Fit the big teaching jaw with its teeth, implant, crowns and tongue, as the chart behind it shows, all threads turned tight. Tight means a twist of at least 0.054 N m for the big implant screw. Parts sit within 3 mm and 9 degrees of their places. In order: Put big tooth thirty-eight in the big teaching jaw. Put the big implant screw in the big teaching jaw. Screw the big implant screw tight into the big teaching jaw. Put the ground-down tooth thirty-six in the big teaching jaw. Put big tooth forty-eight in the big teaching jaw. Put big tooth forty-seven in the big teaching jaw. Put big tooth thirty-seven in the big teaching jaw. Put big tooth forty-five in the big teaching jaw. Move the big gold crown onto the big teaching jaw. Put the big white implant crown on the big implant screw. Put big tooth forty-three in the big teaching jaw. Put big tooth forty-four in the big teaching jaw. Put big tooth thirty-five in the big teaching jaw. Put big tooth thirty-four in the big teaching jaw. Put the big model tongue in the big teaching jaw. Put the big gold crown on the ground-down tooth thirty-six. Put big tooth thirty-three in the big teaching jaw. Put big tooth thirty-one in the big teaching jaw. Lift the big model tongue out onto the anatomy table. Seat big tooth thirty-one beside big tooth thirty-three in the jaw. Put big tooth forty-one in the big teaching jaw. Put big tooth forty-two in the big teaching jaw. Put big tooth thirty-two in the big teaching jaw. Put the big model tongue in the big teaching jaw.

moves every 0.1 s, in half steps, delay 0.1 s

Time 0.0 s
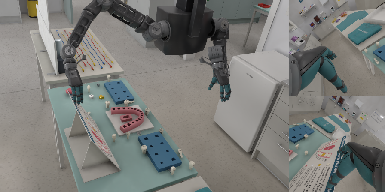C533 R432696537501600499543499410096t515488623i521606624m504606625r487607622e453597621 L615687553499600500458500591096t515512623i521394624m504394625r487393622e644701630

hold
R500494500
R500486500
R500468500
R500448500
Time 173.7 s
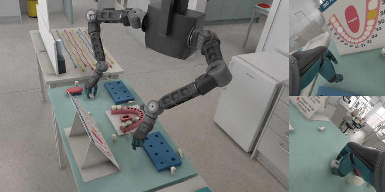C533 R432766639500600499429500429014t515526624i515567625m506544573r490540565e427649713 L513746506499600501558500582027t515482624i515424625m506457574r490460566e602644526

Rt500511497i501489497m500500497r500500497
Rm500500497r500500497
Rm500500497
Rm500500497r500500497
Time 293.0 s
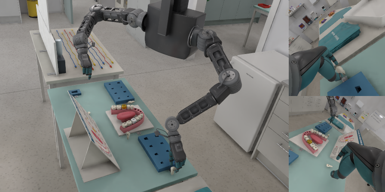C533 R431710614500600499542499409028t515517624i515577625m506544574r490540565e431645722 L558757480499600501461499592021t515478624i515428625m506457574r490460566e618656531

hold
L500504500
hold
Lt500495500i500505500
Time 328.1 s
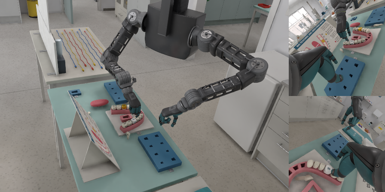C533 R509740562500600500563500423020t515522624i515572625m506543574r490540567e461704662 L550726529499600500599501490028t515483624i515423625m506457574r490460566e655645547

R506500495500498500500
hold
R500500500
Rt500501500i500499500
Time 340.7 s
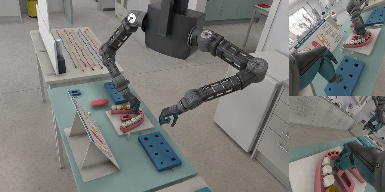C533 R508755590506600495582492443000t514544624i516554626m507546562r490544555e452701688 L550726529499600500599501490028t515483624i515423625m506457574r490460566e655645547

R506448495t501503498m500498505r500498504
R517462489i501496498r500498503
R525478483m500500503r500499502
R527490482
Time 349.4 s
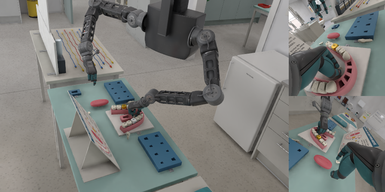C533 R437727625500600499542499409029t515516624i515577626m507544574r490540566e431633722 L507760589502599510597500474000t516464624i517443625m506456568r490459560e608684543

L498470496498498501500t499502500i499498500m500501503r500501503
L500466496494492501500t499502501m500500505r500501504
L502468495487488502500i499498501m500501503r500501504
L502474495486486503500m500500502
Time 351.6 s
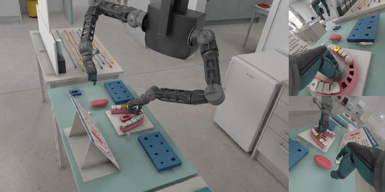C533 R437727624500600499542499409029t515516624i515577626m507544574r490540566e431633722 L507756589502599510597500476004t515467624i516440626m506457574r490460566e609683542

L499510503
L499510503
L500510500
L500512500
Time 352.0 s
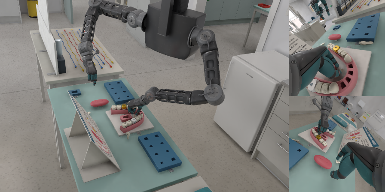C533 R437727624500600499542499409029t515516624i515577626m507544574r490540566e431633722 L507758589502599510597500476004t515467624i516440626m506457574r490460566e609684543

L500512500
L501510502
L501508502
L501508502
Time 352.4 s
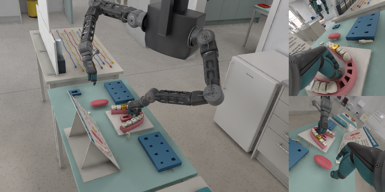C533 R437727624500600499542499409029t515516624i515577626m507544574r490540566e431633722 L507760589502599510597500476004t515467624i516440626m506457574r490460566e609685544

L498508501
L498506501
L500506500
L502506499
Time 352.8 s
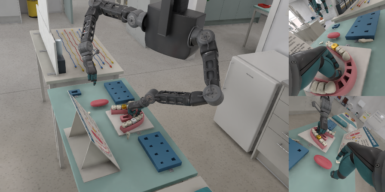C533 R437727624500600499542499409029t515516624i515577626m507544574r490540566e431633722 L507762590502599510597500476004t515467624i516440626m506457574r490460566e608686544

L502506499
L500504500i500499499
hold
Li499498500
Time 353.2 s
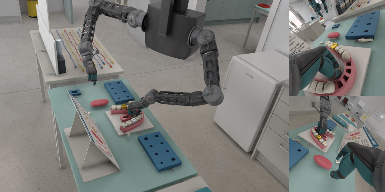C533 R437727624500600499542499409029t515516624i515577626m507544574r490540566e431633722 L507762590502599510597500476004t515467624i516441625m506457574r490460566e609686544

L500500500i499497501
Li499497501
hold
Li499497500
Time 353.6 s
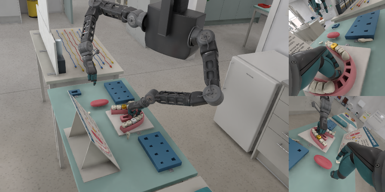C533 R437727625500600499542499409029t515516624i515577626m507544574r490540566e431633722 L507762590502599510597500476004t515467624i516440625m506457574r490460566e609686544

hold
Li499497501
Lt500495500i500501501
Li500503501
Lt500495500i501505500
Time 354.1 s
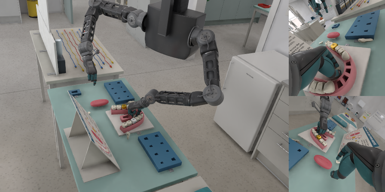C533 R437727624500600499542499409029t515516624i515577626m507544574r490540566e431633722 L507762590502599510597500476001t515465625i516441626m506457574r490460566e609686544

Lt500498499i500503499
Lt500493497i501507497m500500498r500500498
Lt501488495i502512495m500500497r500500497
Lt501487496m500500497r500500497
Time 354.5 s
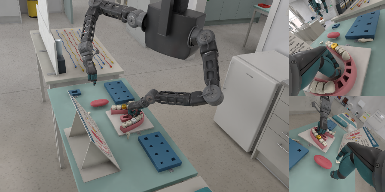C533 R437727624500600499542499409029t515516624i515577626m507544574r490540566e431633722 L507762590502599510597500476000t515464624i516442625m506457573r490460565e608686544

Lm500500497r500500497
Li502511496m500500497r500500497
Lm500500497r500500497
Lm500500497r500500497
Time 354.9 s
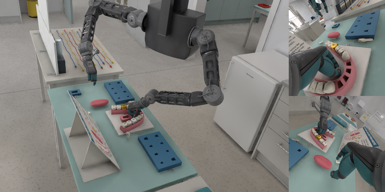C533 R437727624500600499542499409029t515516624i515577626m507544574r490540566e431633722 L507762590502599510597500476000t515463624i516443625m506456569r490460561e608686544

L500500500
L500498500m500500497r500499497
L500492500
L500490500t500494498i501505498m500500497r500499499
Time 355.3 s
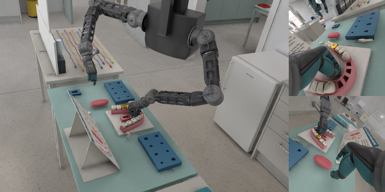C533 R437727624500600499542499409029t515516624i515577626m507544574r490540566e431633722 L507761590502599510597500476000t516459623i517447624m507456566r490459557e609686544

L500488500t500498499i500501500m500499499r500499501
L500484500t500496498i500502499m500499500
L500480500t500495499i500504499
L500478500t500495498i501506498
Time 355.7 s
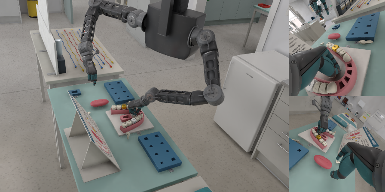C533 R437727624500600499542499409029t515516624i515577626m507544574r490540566e431633722 L507759590502599510597500476000t516458622i517447624m507455565r490458558e609685543

L499474498t500501502i500499502m500501509r500502508
L500480500t500500502i500500502
L500490500i500502501
Lt500498499i500503499
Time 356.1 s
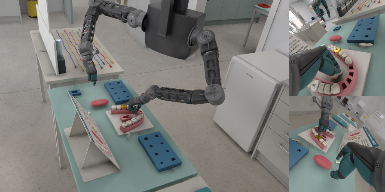C533 R437727624500600499542499409029t515516624i515577626m507544574r490540566e431633722 L507754590502599510597500476000t515459625i516446626m507456573r490460566e610683542

Lt501492497i502510497m500500499r500499499
Ri500499500 L500500500t501488496i502512496m500500497r500500497
R509502495500502500500t500505500i500495500 L500494500t500495499i500505499r500500497
R521504487500504500500i500495500 L500484500i500505498m500500497r500500497
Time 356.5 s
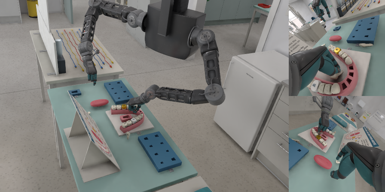C533 R437727624500600499542499409027t515517624i515575626m507544574r490540566e431633722 L507754590502599510597500476000t515459624i517448626m507456571r490460563e610683542

R547510474499508498500i500495500 L503466496m500500497r500499497
R574516460497514499500t500504500i500494500 L504450491i501505498
R596520447497518499500i500494500 L513444478500498500500t501499499i501501500r500500499
R604520441496520500500t500504500i500494500 L526444462498496501500t500510500i499489501m500500502r500500503
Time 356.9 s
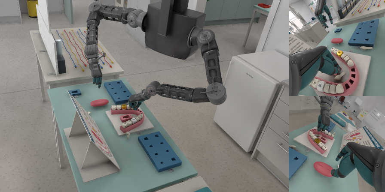C533 R452730617501600498534498406018t515523624i515568626m507544574r490540566e432648722 L508744588502600510597500476000t515459625i517447626m507456568r490459560e612679540

R609520436495522498500t500504500i500494500 L541452444498496501500t500521500i498479501m500500505r500501505
R615522435495524498500t500504500i500494500 L555462423496496500500t500524500i498477500m500500506r500500505
R619524433496524500500t499504500i500494500 L567470406496494500500t500516500i499481499r500500503
R621522432496524500500t500504500i501494500 L575474395496492500500i500492498
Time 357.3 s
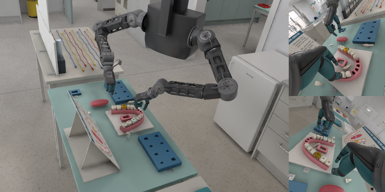C533 R473734605502600495520495402011t515527624i515562626m507544574r490540566e439673718 L518736575501600507598500479023t515480625i515427627m507456574r490460566e622671537

R618522432496524500500t500504500i501494500 L577476392496492502500
R612524434495522503500t500504500i501494500 L574478393496492502500i500502499
R600530445496518502500t500504500i501494499 L571478397496492500500
R576536459496514502500t500505500i501495499 L570478400496492500500
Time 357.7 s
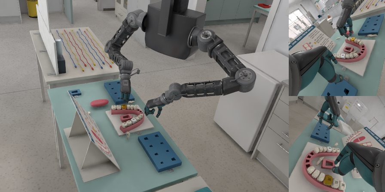C533 R499740590501600492502492400002t515532624i517554626m507544574r490540566e466706703 L536731550500600504599501485029t515484625i515423626m507456575r490460566e645654541

R547544474498510501500t500505500 L565480407494494501500
R523548488t500505500i500499500 L557482418496494500500
R507542496t500505500 L545486435497496499500
R498530501t500505500 L531490455498498501500
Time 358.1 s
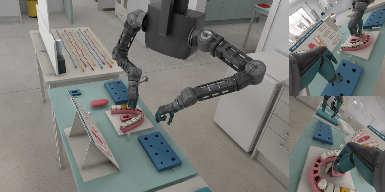C533 R506750586500600492497492400000t515538624i517551625m507544574r490540566e475710700 L548727532499600501599501489029t515484625i515424626m507456575r490460566e654647546

R498516501t500505500 L517494476498498501500
Rt500503499i500497499 L508498489
R498502501t500505498i500494498m500500498r500500498
Ri501494498m500500497r500500497
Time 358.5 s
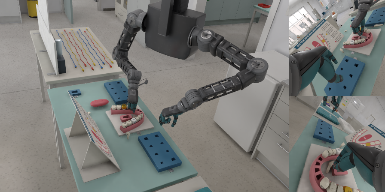C533 R506752586500600491497491400000t515540625i517552626m507544574r490540566e475710700 L550726529499600500600501490029t515484625i515424626m507456575r490460566e655646547

Rm500500497r500500497
R500502500m500500497r500500497
R500508500r500501498
R501516502m500500498r500501498
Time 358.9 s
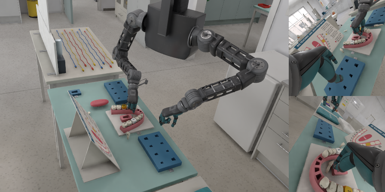C533 R506753587500600491497491400000t515540624i517551625m507544569r490540562e475710701 L550726529499600500600501490029t515484625i515424626m507456575r490460566e655646547

R501524502497500499500
R501526502
R501522502t501504499i501496499
R500514500
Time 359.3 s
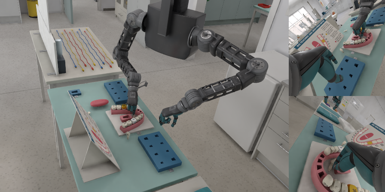C533 R506757587500600490497490401000t515540624i517551625m507544568r490541561e475710702 L550726529499600500600501490029t515484625i515424626m507456575r490460566e655646547

hold
hold
R500500500t500504498
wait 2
R500502500
R500504500t500504499
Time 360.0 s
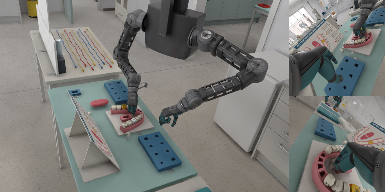C533 R506758587500600490497490401000t515539624i518551626m507544568r490541561e476710702 L550726529499600500600501490029t515484625i515424626m507456575r490460566e655646547

R500506500i500497499
R500506500
R500506500
R500506500
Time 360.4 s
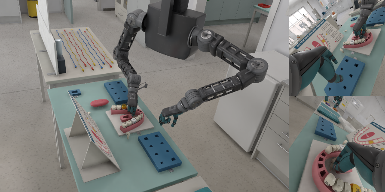C533 R506759587500600490497490401000t515539624i517551625m507544568r490541561e476710702 L550726529499600500600501490029t515484625i515424626m507456575r490460566e655646547

R500506500503500501500
R500504500
R500506500
R500508500
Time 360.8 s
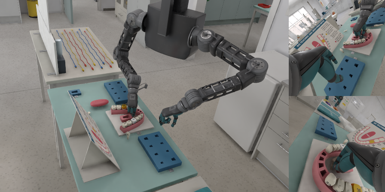C533 R506760587500600491497491400000t515539624i517550625m507544568r490541561e476710701 L550726529499600500600501490029t515484625i515424626m507456575r490460566e655646547

R501500502
Rt500504498
R500500500
hold
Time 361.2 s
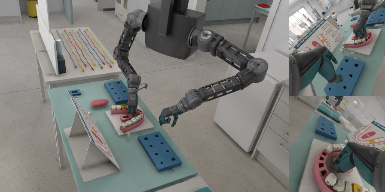C533 R506760587500600491497491400000t515539624i517551625m507544568r490541561e476710701 L550726529499600500600501490029t515484625i515424626m507456575r490460566e655646547

hold
hold
R500500500500502500500
R503502496500506500500
R504504494498510501500
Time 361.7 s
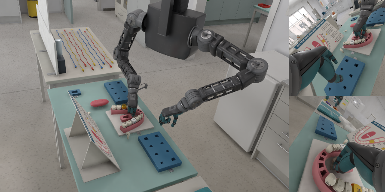C533 R506760587500600491497491400000t515539624i517550625m507544568r490541561e477710701 L550726529499600500600501490029t515484625i515424626m507456575r490460566e655646547

R505506493497514499500
R506504495500514500500i500499499
R506504495500518500500i501498499
R506504495500520500500t501511497i501493497
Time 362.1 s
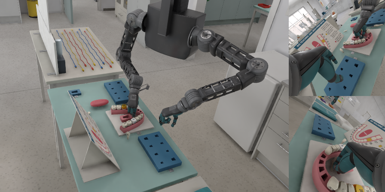C533 R507760585499600491487491401000t514538624i517550625m507544568r490541561e484712701 L550726529499600500600501490029t515484625i515424626m507456575r490460566e655646547

R507504496500522500500t502515495i502488495m500500498r500501498
R505504497500522500500m500500497r500501497
R503502496500522500500i502487495m500500497
R503502496500524500500m500500497r500501497
